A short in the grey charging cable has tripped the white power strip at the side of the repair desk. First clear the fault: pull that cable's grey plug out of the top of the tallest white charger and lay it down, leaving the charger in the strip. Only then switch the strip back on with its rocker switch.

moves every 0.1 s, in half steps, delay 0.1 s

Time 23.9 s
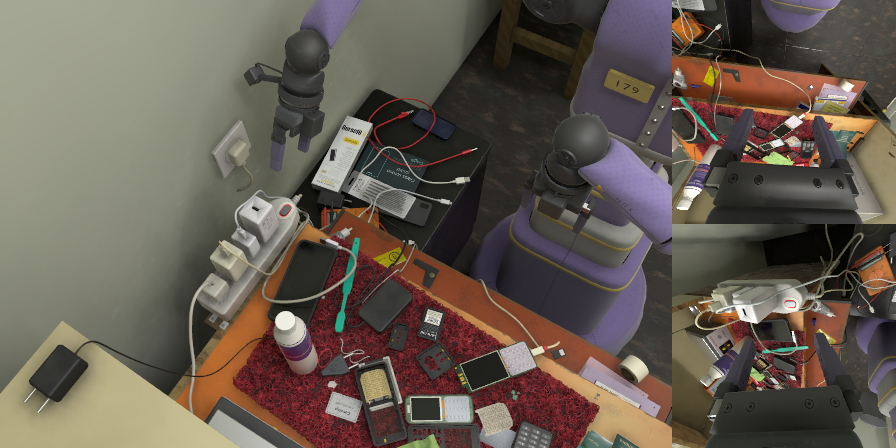C562 R455734405475588461548547574068e504671462 L553724369500600500584500445068e598692340

R510496506
hold
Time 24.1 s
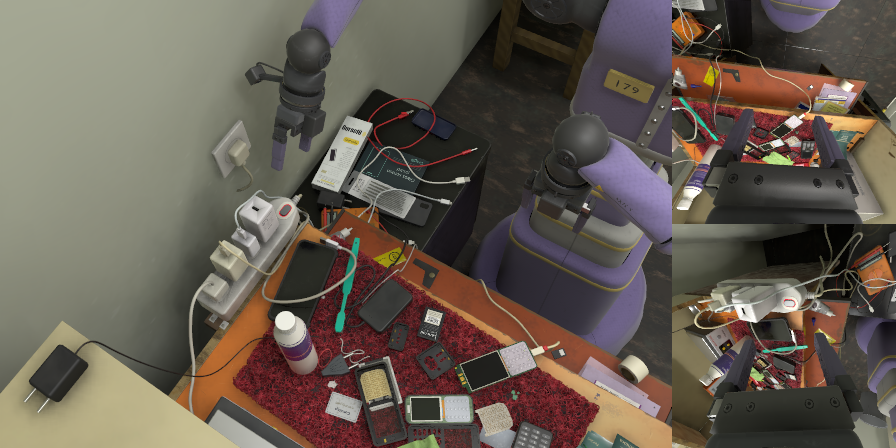C562 R456733405474588461548547574068e505669461 L553724369500600500584500445068e598692340

hold
hold
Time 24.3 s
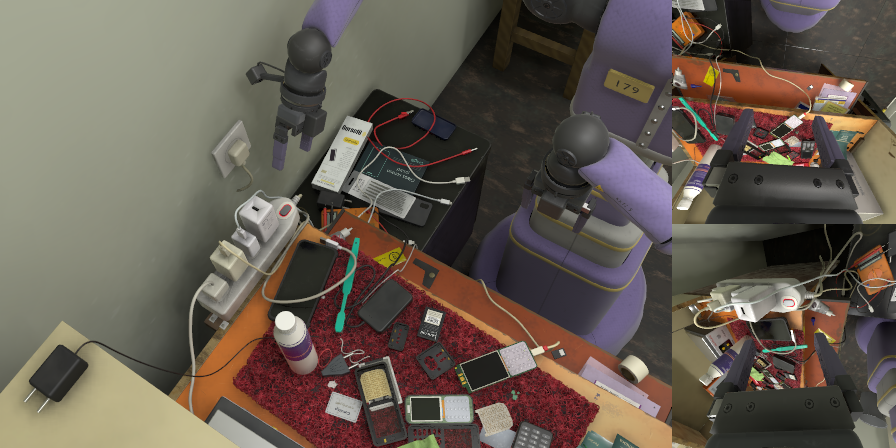C562 R456733405474588461548547574068e505669461 L553724369500600500584500445068e598692340

hold
hold
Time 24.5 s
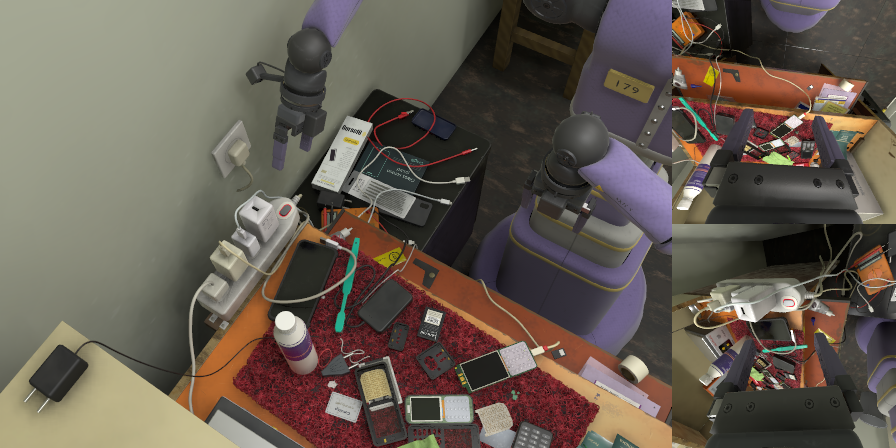C562 R456733405474588461548547574068e505669461 L553724369500600500584500445068e598692340

hold
hold
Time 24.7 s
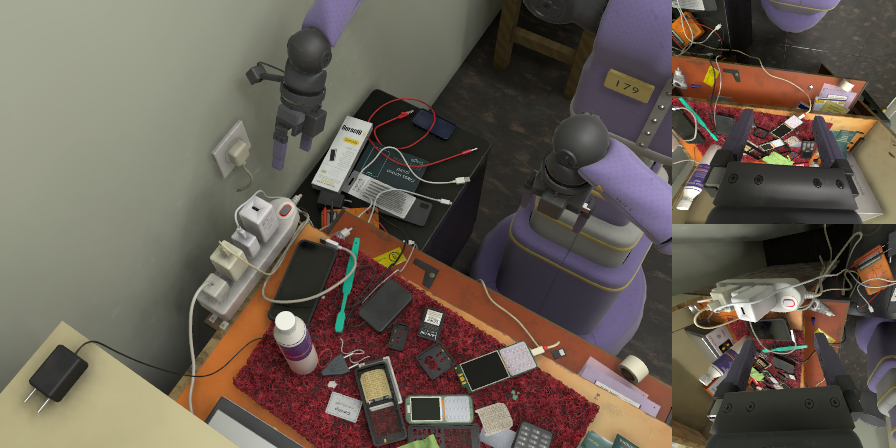C562 R456733405474588461548547574068e505669461 L553724369500600500584500445068e598692340

hold
hold
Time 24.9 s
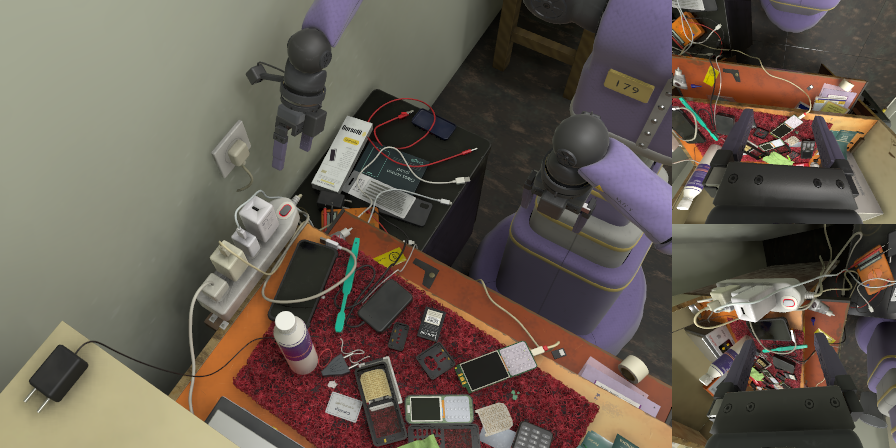C562 R456733405474588461548547574068e505669461 L553724369500600500584500445068e598692340

done
